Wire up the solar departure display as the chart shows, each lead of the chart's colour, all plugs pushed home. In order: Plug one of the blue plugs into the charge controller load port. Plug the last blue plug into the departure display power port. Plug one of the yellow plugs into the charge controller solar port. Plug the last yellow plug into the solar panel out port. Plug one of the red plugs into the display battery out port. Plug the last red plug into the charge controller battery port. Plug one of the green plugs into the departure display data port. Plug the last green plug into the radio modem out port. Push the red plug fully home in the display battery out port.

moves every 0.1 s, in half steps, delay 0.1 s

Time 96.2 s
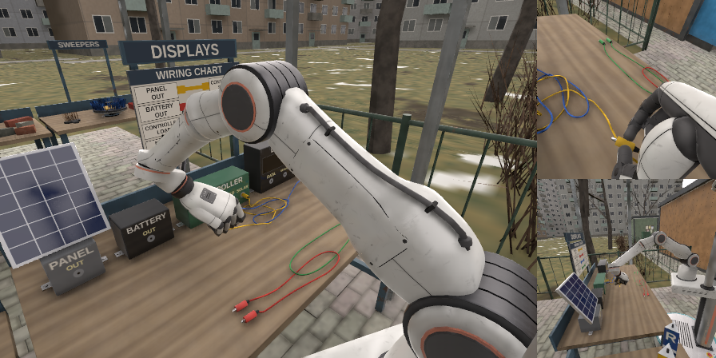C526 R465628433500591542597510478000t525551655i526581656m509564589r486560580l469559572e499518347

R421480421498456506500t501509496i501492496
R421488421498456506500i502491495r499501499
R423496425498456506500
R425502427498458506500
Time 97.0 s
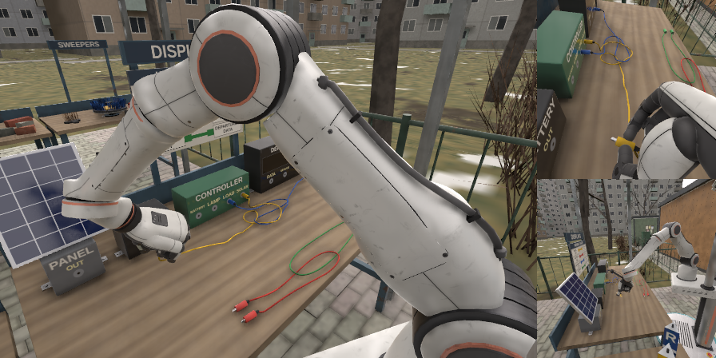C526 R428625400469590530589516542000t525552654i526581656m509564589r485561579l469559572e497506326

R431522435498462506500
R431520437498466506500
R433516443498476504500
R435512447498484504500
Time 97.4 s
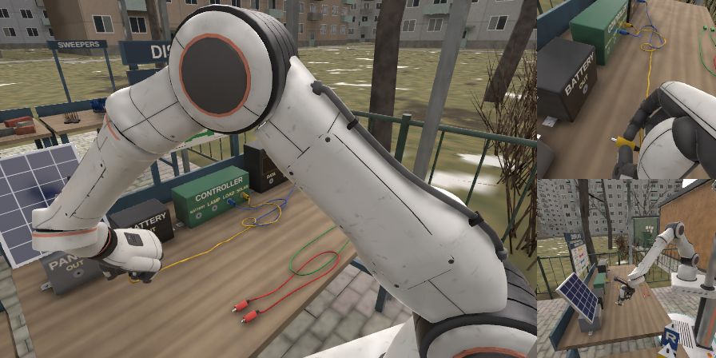C526 R409631383458589518571520567000t525552654i526581656m509564589r485561579l469559572e494508320

R437508451
R443504455500498502500t502508497i501492496
R443504457t502507498
R447506465t502508497
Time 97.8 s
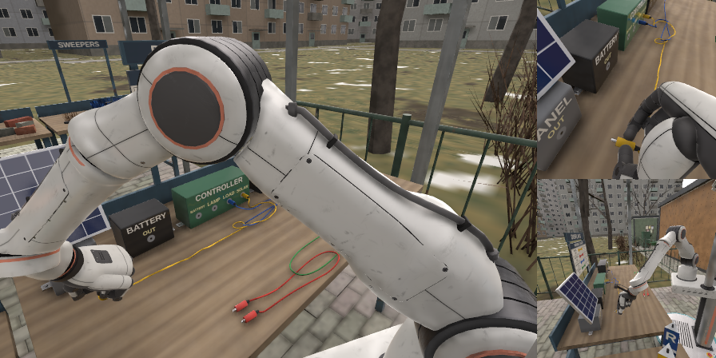C526 R395633372456589515566521572000t524552654i526581656m509564589r485561579l469559572e487514316

R468514495t503509496i502491496
R493522528
R507524550t502509496
R503518552t502508497i501492496
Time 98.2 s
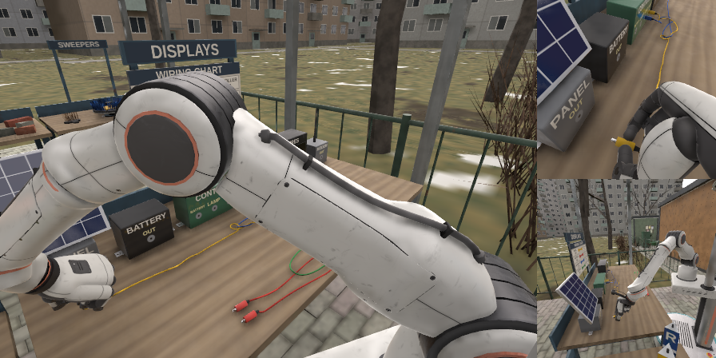C526 R387636369457589515566520572000t525552655i526581656m509564589r485561579l469559572e482521315

R493510542t502509496i501491495
R485502530t502508497i501492496
R488498514t501505498i501495498m500500499
Rt501504498i501496498
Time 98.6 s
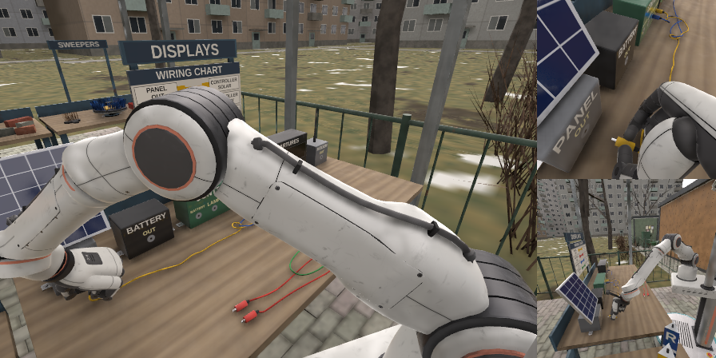C526 R385640380456589514566521572000t525552655i526581656m509564589r485561579l469559572e481525320

hold
Rm500500501
R500496500
R486496508498500498500
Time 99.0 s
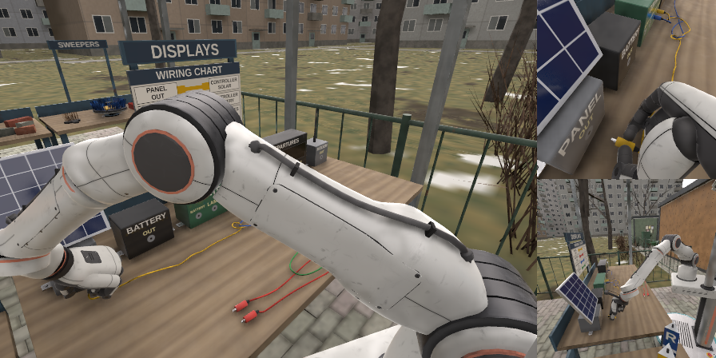C526 R385639380456589515566521572000t525551655i526581656m509564589r485561579l469559572e480525320

R474494518496502496500
R470494523496502496500
R474496520t501505498i500495497
R482496516t502506498i501494497
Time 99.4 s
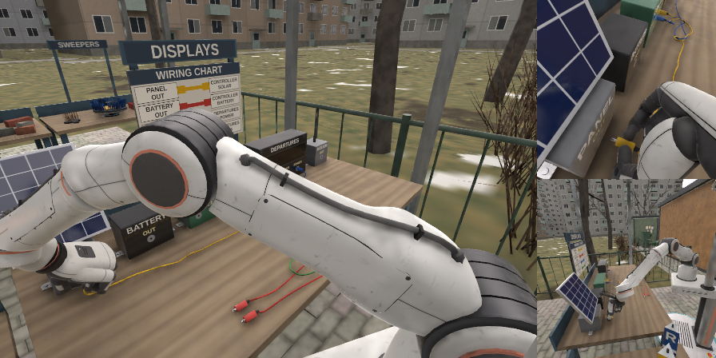C526 R380639383458590513567521571000t525551655i526581656m509564589r485561579l469559572e478532322

R490496512t501507497i501493497
R496496506i501494497
Rt501504498i501496498m500500499
hold
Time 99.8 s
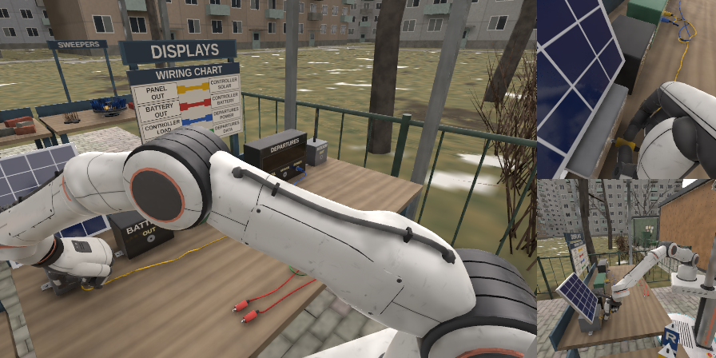C526 R377639386458590513567521571000t525552655i526581656m509564589r485561579l469559572e476536324

Rt501504499
Rt501505498i501494497m500500501r500500501l501500501
R498498500t502511496i502490495m500499503r500499502l501499502
R496496500t502517492i503484491
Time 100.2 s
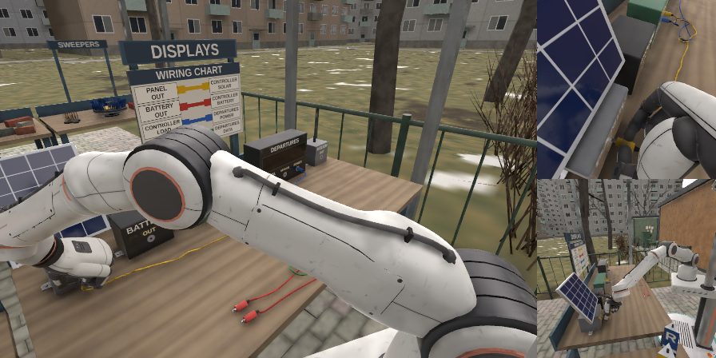C526 R377639386458590513567521571000t525552655i526581656m509564588r485561579l469559572e476536324

R496496502t503521489i504480488m500500501l501500500
R496496502t503523487i505478486m500501499r500501499
R496496504t503524487i505476485m500501498r500501498l500501499
R496494504
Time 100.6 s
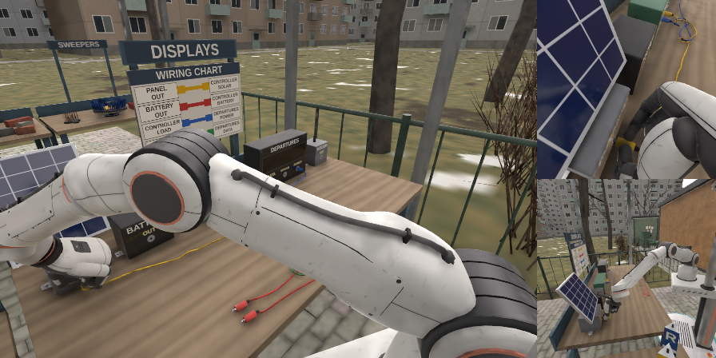C526 R377639387458590513567521571000t525553654i526581656m509564591r486560581l469559573e476537324

R494494504t504523487
R492494506
hold
R494494506
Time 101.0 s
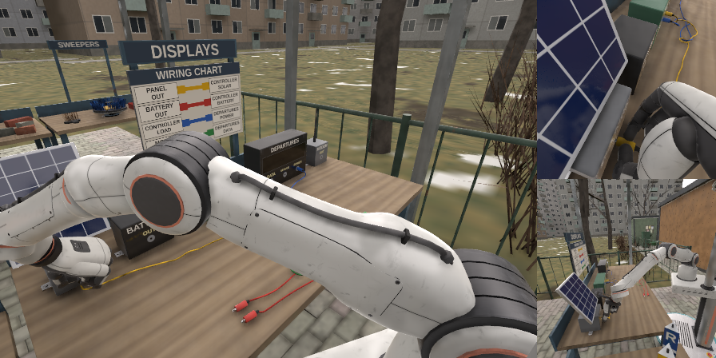C526 R376639387458590513567521571000t525554654i526581657m509564589r486561580l468559573e476538324

R492492506
R492492506
R492492506
R490492508
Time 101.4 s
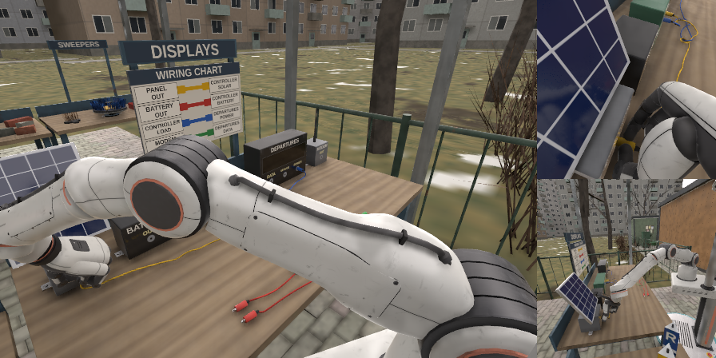C526 R376639388459590513568521571000t525554654i526581657m509564589r486561580l468559573e475539324

R488492508
R488490510t503523486i505476485
hold
hold
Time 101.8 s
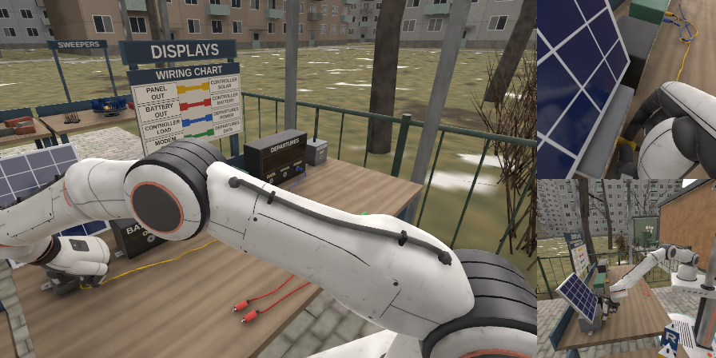C526 R375639388459590513568521570000t524554654i526581657m509564589r486561580l468559573e475540324

hold
R496494504500498500500t504518490i504481489
R502496500500500500500t501506497i501493497
R504498500t500499500i500501500
R504496500t500499500
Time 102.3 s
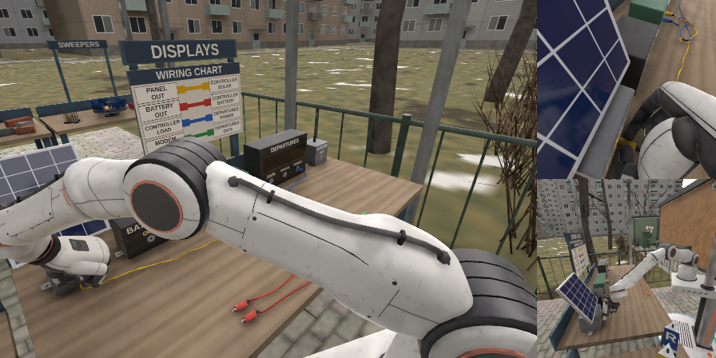C526 R375639388459590513568521570000t523553654i526582657m509564589r486561580l468559573e475540324

R510482496t500498500i500502500
R522466492t500498500i500502500
R536448487500496500500t500494500i499505500m500499502r500499502l500499502
R548438487496494500500t501494500i499505500m500499508r500498506l500500504
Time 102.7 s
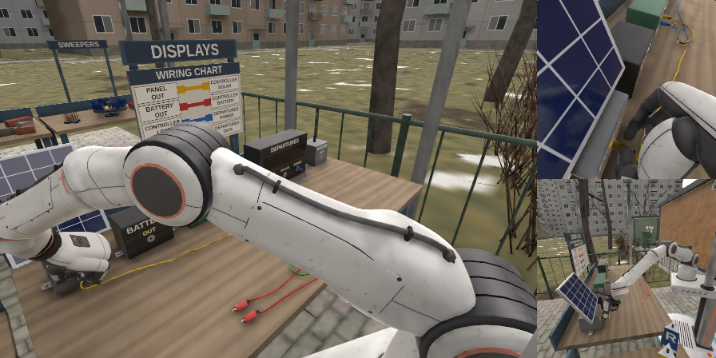C526 R378634387458590513568521571003t523551654i525584657m509564589r486561580l468559573e477535324

R566436497490486498500m500497511r500498505l501499505
R584440508484476498500m500499510r500498509l502497508
R598442516480468498500m499500507l502497505
R606440516478464498500r500499506l501498504
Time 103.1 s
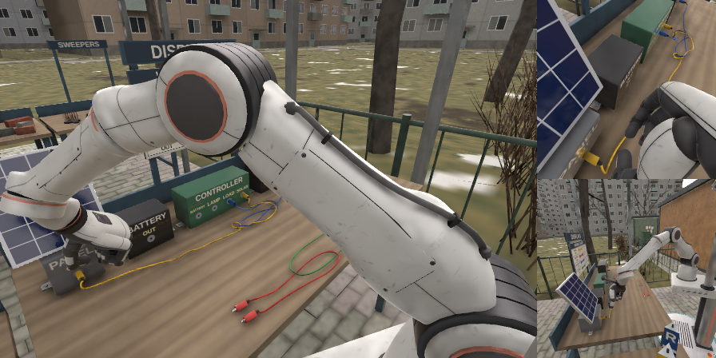C526 R390623386458590503560525576009t524545654i525589657m509561600r486558587l469557579e489514324

R612440518476462496500m500500503r500500503l500500502
R612440518476460496500m500500502l500500502
R614444520478458498500r500500501
R618454518482458500500
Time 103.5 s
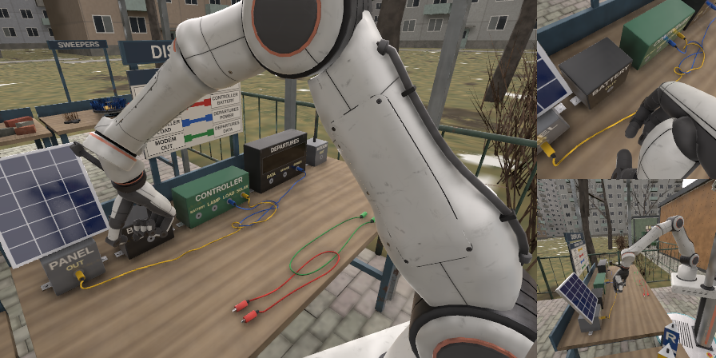C526 R414611388462589477537538585009t524545654i525589657m509561605r486557593l470556584e511496326

R620468516486460500500
R622482516492458502500
R624496516498458506500
R626512514504460510500
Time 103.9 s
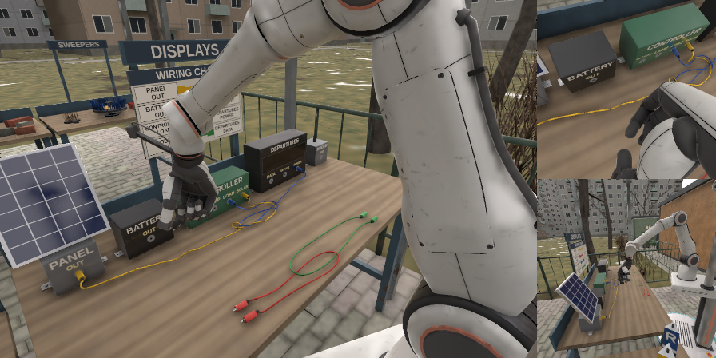C526 R444604392472586456505547588009t524545654i525589657m509561605r486557594l470556584e528488326

R616524510510464510500
R602532506512470510500
R592536506514474512500
R576536505514480512500
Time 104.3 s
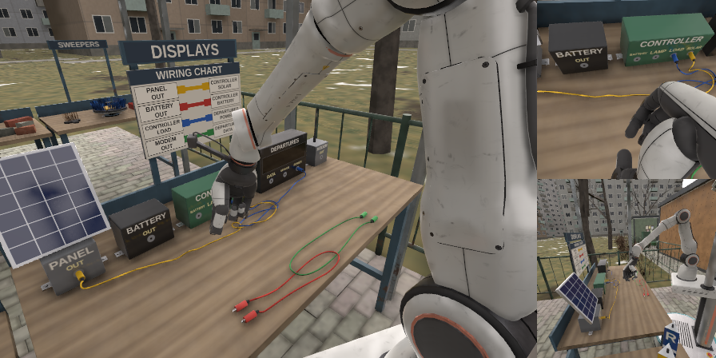C526 R468610394476587456478539589009t524545654i525589657m509561605r486557594l470556584e540484323

R564534503512484510500
R556532501512484508500
R556532503512486510500
R554532503512486510500
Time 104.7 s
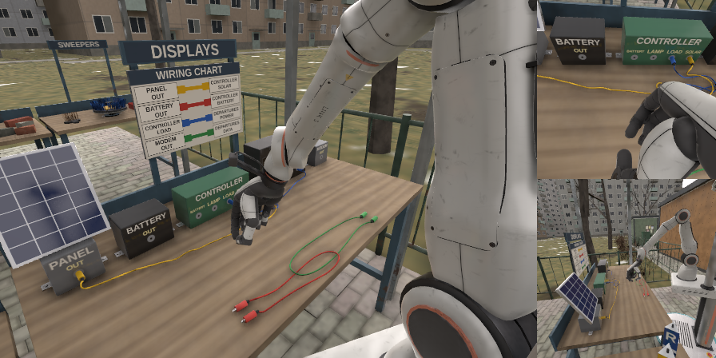C526 R480617395475588461465530589009t524545654i525589657m509561605r486557594l470556584e545483323

R556534501512486510500
R554532501512486510500
R554532503512486510500
R558536503514484512500
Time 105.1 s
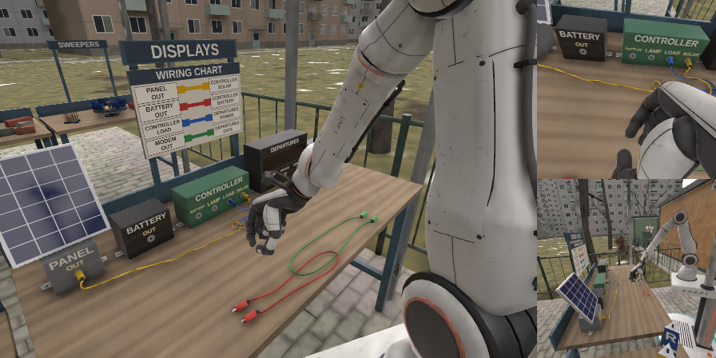C526 R493625396472590466453518587009t524545654i525589657m509561605r486557594l470556584e548484327

R564540503516484512500
R562538503514484512500
R552534503512486510500
R542526503510490508500
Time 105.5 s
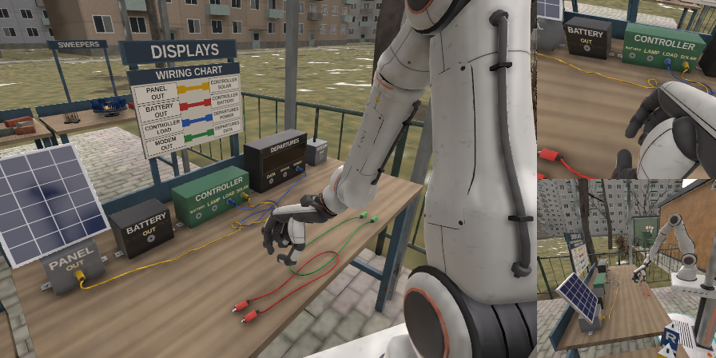C526 R506633397467590472442504582009t524545654i525589657m509561605r486557594l470556584e552487337

R522514500506494504500
hold
hold
hold
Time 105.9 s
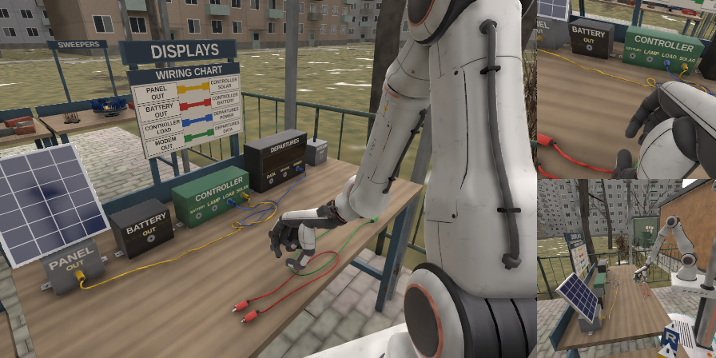C526 R510636398466590475439499579009t524545654i525589657m509561605r486557594l470556584e556490342

R502498500
hold
B497502500
B488510500
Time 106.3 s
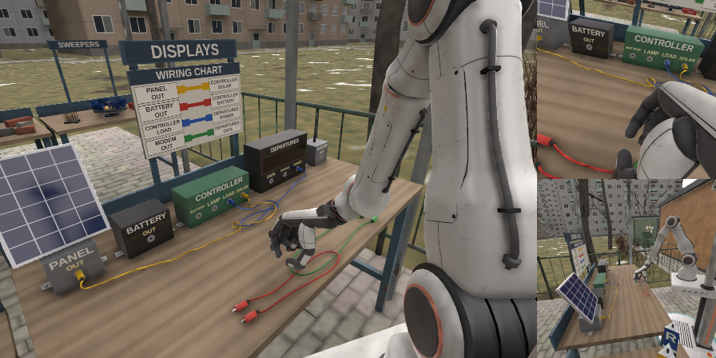C526 R510636398466591475439500579009t524545654i525589657m509561605r486557594l470556584e556490342

R500498496 B477521500
B466530500
B461534500
B461534500
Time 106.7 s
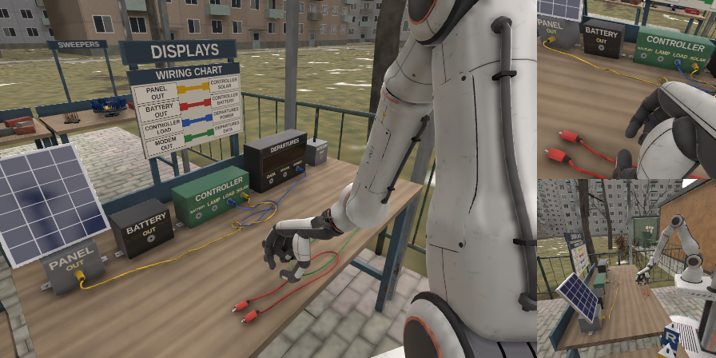C526 R504636384466590474439500579009t524545654i525589657m509561605r486557594l470556584e551490331

B465531500
B474523499
B486512499
hold
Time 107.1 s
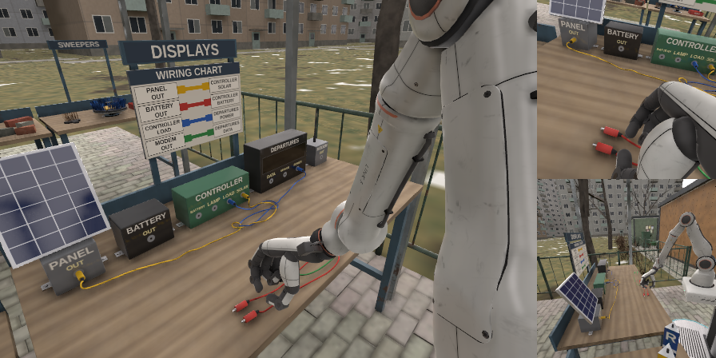C526 R497636367466591475439499580009t524545654i525589657m509561605r486557594l470556584e543490313

hold
hold
hold
hold
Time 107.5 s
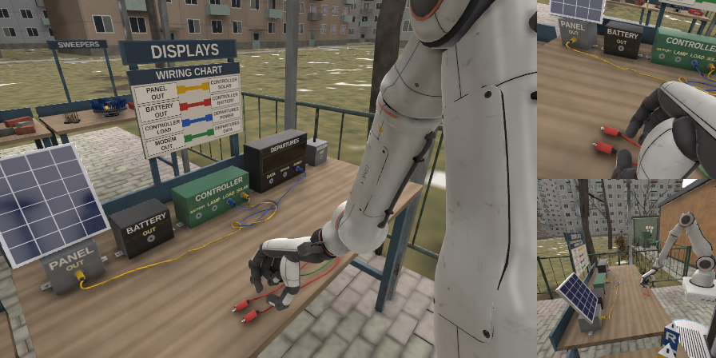C526 R497636368466591475439500580009t524545654i525589657m509561605r486557594l470556584e543490312

hold
hold
R496512498
R488528498500498500500
R484544496
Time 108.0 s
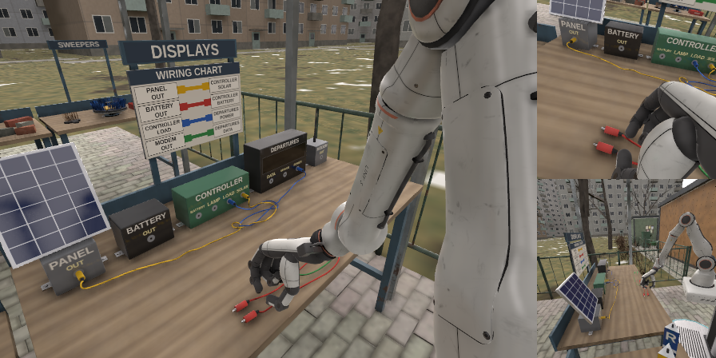C526 R497636368466591475439499580009t524545654i525589657m509561605r486557594l470556584e543490313

R482550496500498500500
R484540492500498500500
R488524490
R486512486
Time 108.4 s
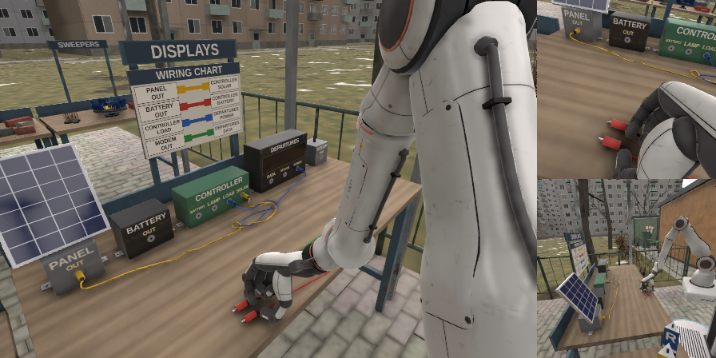C526 R493647367467590473438500578009t524545654i525589657m509561605r486557594l470556584e540496322

R484506482
R484504484i500499500
R488508486
hold
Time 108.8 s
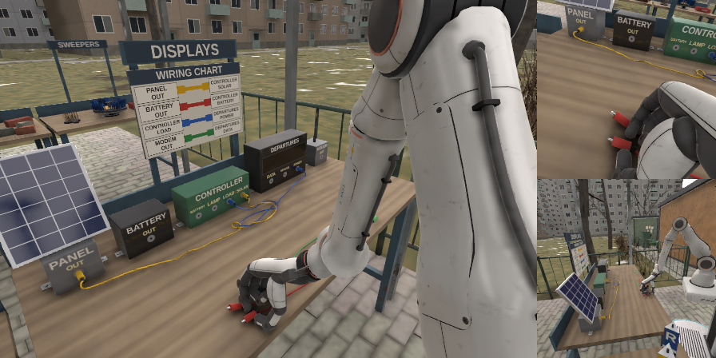C526 R490648365466590474438500578009t524545654i525589657m509561605r486557594l470556584e538497323

R498506492
Rt500499501
hold
hold
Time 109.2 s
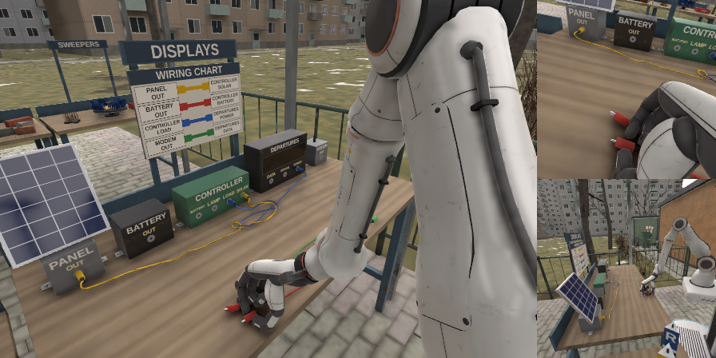C526 R489649364466591474438499578008t524546654i525588656m509561605r486557594l470556584e538497323

Rt500500502i500499501
Rt500504501i500496501
hold
Ri500495500
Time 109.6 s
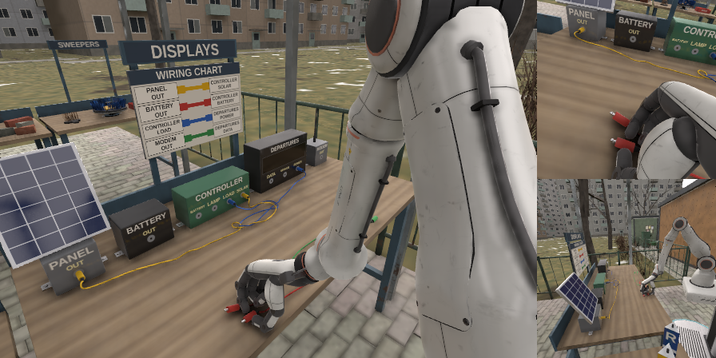C526 R489648364466591474438499578006t524547654i525587656m509561605r486557594l470556584e538497322

Rt500503500i501495500
hold
Rt500499500i500500501
Rt500501499i500497499m500500499r500500499
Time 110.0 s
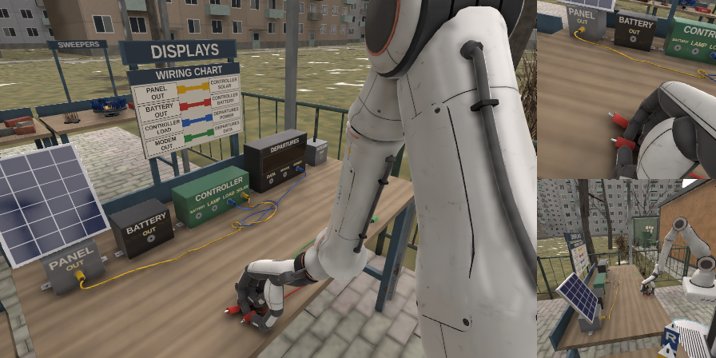C526 R488649364466591474438500578001t525550654i526583656m509561605r486557594l470556584e538497322

Rt500505498i501494497m500500496r500500496l501501497
Rt500509497i501491496m500500495l501501496
Rm500500495r500500496
R500494498m500500495r500500496l501501497
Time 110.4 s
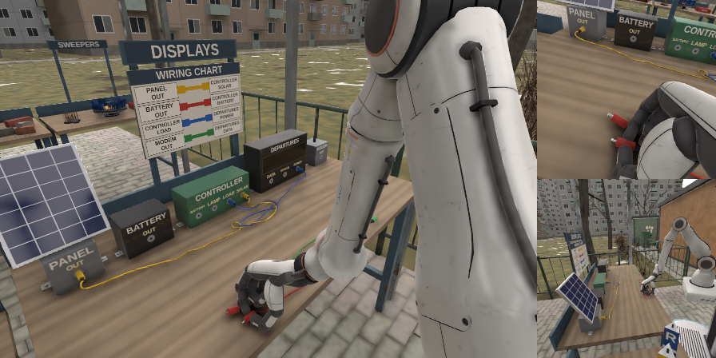C526 R488649364466591474438499578000t525550653i526581655m509562601r486557590l470556581e538497323

R500480498i501492497m500500496r500500496l501501497
R500466498m500500496r500501496l500501497
R500456500t501505498i501495498m500500496r500501496l500500497
R500452500t501504499i501496498m500500496r500501496l500501497
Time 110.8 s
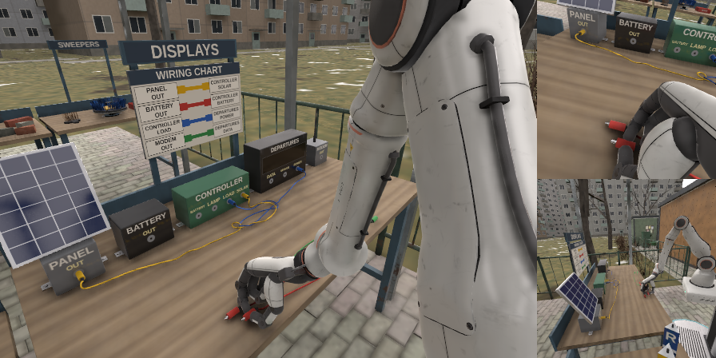C526 R488646364467591474438500578000t524551654i526581656m509562596r486557586l470557578e538494319

R502454500i501495498m500501496r500501496l500501497
R502470498t501506498i501494497l500501497
Rt501507497i501493497m500502498r499502498l500501498
Rt501504498i501496498m500502498
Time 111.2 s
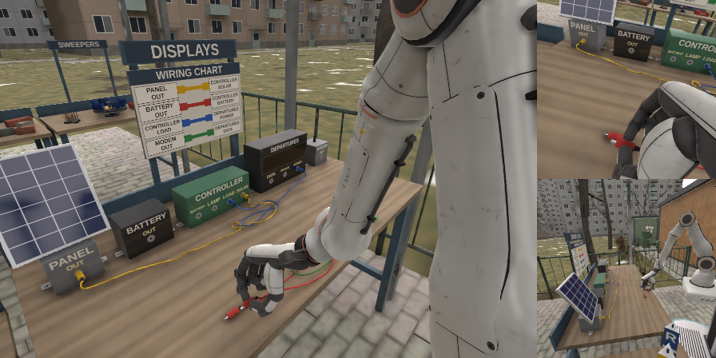C526 R488636364467591474438500578000t525551654i526581657m509563590r486558581l469559573e539489310

Rt500504498m500501499r499502499
hold
hold
hold
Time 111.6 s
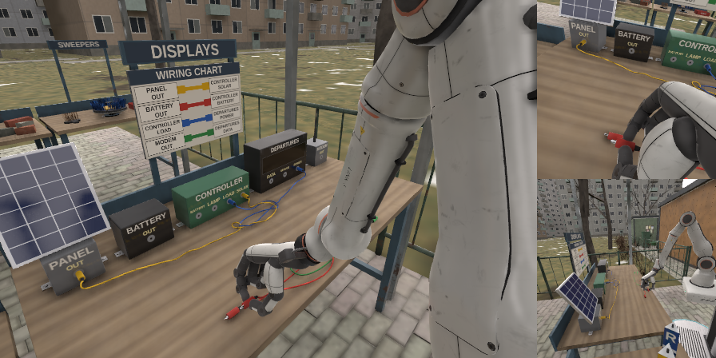C526 R488636364467591474438500578001t524551654i526581657m509564589r486560580l469560572e539489311

R500500500
hold
hold
hold
R492490506496508498500
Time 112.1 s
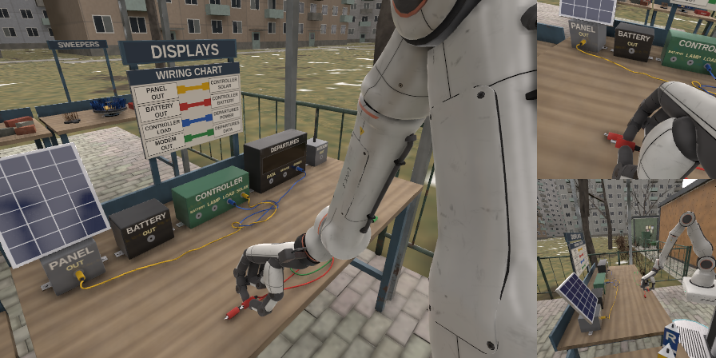C526 R488636364467590474438500578001t524551654i526581657m509564589r486560580l469560572e539489311

R480482514492516496500
R466474523486524494500
R459468529482532494500t501505498i501495497
R459464531482532494500t501506498i501494497
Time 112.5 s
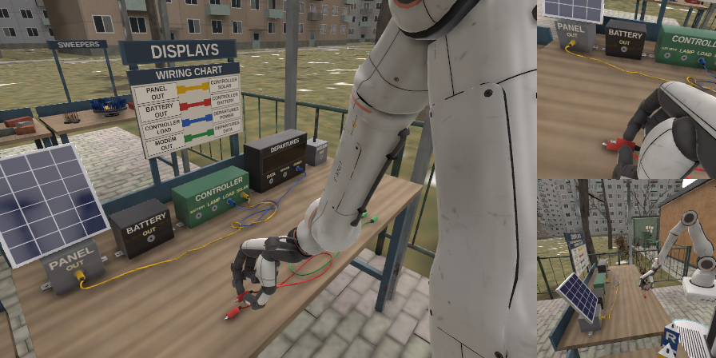C526 R484633367466589471447507585001t524551654i526581657m509564589r486560580l469560572e537488307

R463466529484530494500t501507497i501493496
R466472525486526494500t501508496i501492496
R468472523488526494500t501509496i501491496
R468474523488526496500
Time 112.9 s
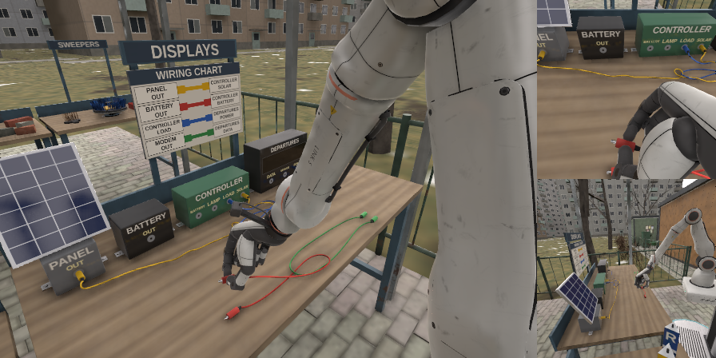C526 R475626373462587468468520592000t524551654i526580656m509564589r486560580l469560572e533486303

R468478523490526496500
R468484523492526496500
R468484523492526496500
R468484523492526496500
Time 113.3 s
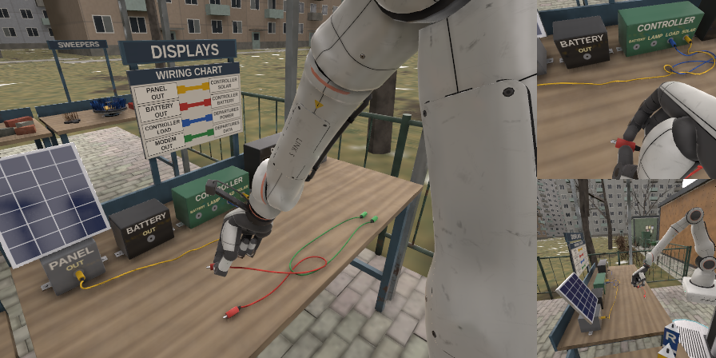C526 R468622378459585468486529595000t524551654i526580657m509564589r486560580l469560572e530486301

R468488523492526496500
R468494521494526496500
R468498521496526496500
R466498521498528496500
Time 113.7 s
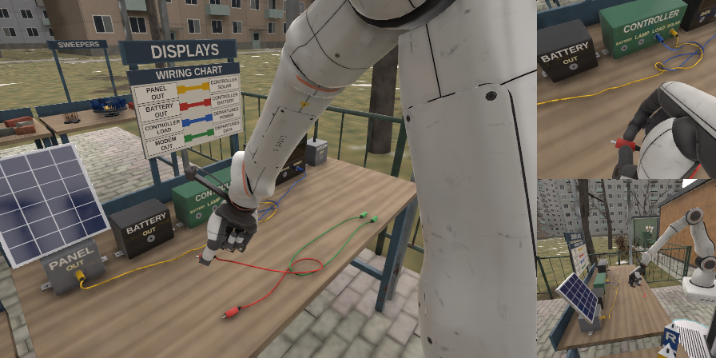C526 R461620383455585471505535594000t524551654i526580657m509564589r486560580l469560572e527487302

R468502521500528496500
R468506519502526496500
R468510519502526496500
R470510519504526498500
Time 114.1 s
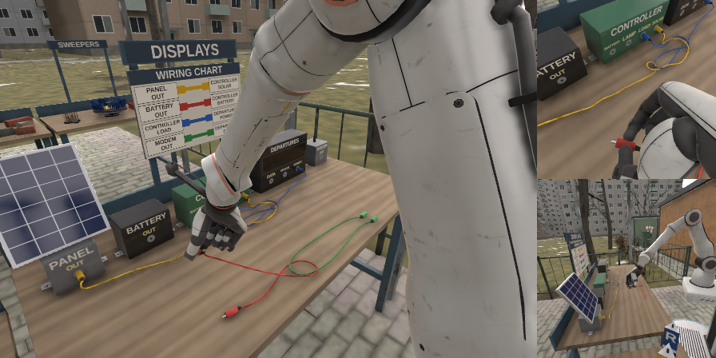C526 R453621388453586480525535590000t524551654i526580657m509564589r486560580l469560572e521489304

R468512519504528496500
R466518519506528496500
R462524521508530496500
R462526523508532494500
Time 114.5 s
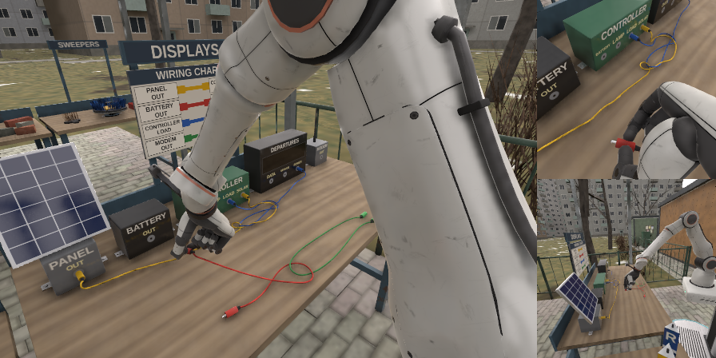C526 R446623393452587489541533585000t524551654i526580657m509564589r486560580l469560572e514492307

R455528529510536494500
R439540537514542492500
R429550545512540492500
R435550549508524496500
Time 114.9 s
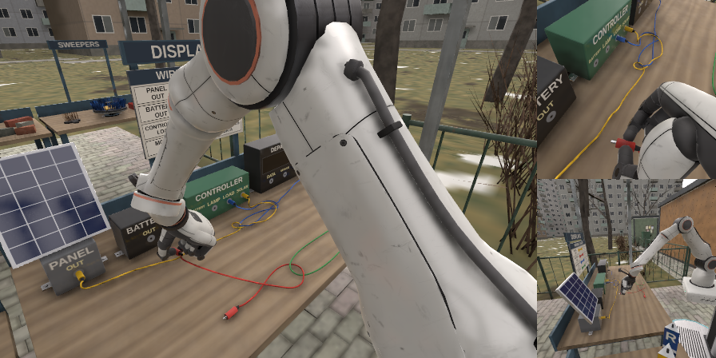C526 R437630400455589507562526574000t524551654i526580657m509564589r486560580l469560572e500502312

R451538547504510500500
R465516537
R474502524
R490498510t502508497i502492496r500501499
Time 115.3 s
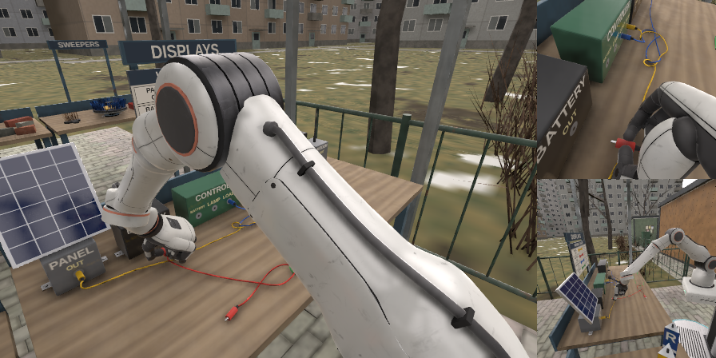C526 R424639411460590517574521564000t524551654i526580657m509564589r486560580l469560572e489517319

R500498502t501507498i501493497
Rt501506498i501494497
Rt501504499i501496498
Ri501496498
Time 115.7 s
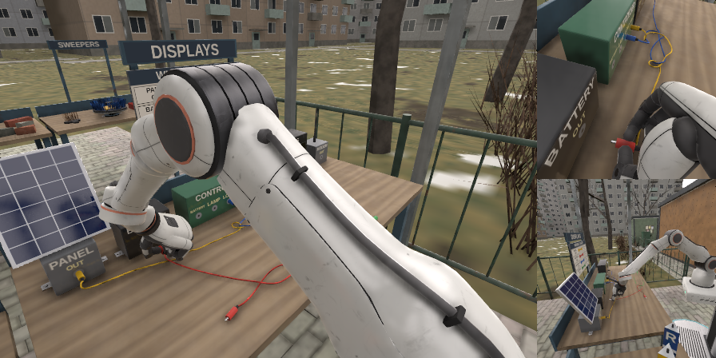C526 R421639413460590517574521564000t524551654i526580657m509564589r486561579l469560572e488519320

Rt501504498
R504496498500502500500
hold
hold
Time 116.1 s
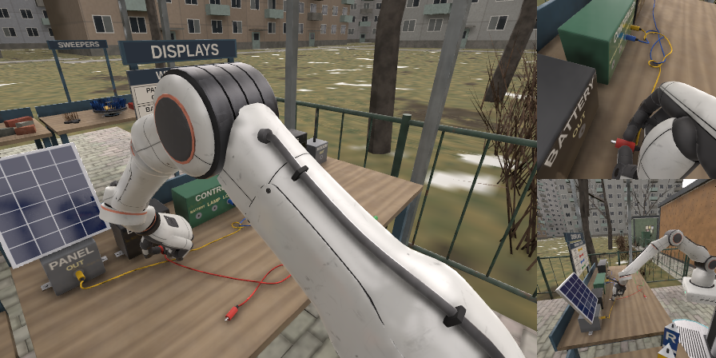C526 R421639413460590518574521564001t524551655i526581657m509564589r486561579l469560572e488519320

hold
R492498510
R482498520502500502500
R477498528
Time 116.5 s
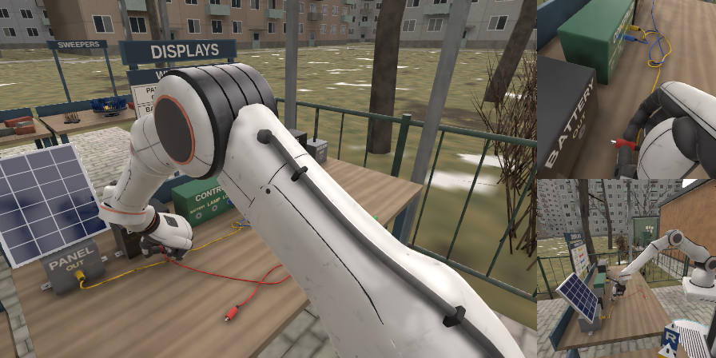C526 R420639414460590518574521564001t524551654i526581657m509564589r486561579l469560572e488519320

R475498530502500502500
R477496528t501505498
R482496520502500502500t501506498i501494497
R488496512t501505498i501495497
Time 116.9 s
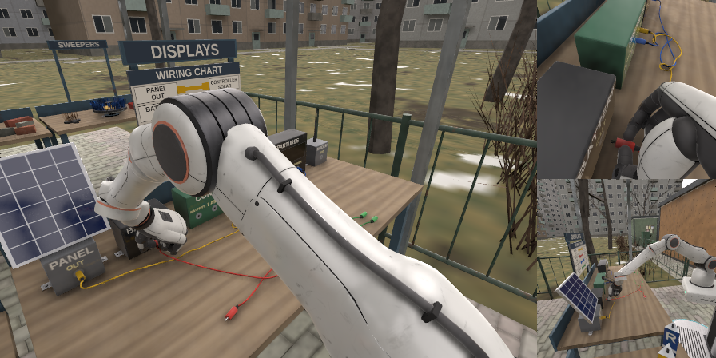C526 R415639420459589519574521564001t524551654i526581657m509564589r486561579l469560572e485526323

R492498508i500496498
R496498504t501504498
hold
hold
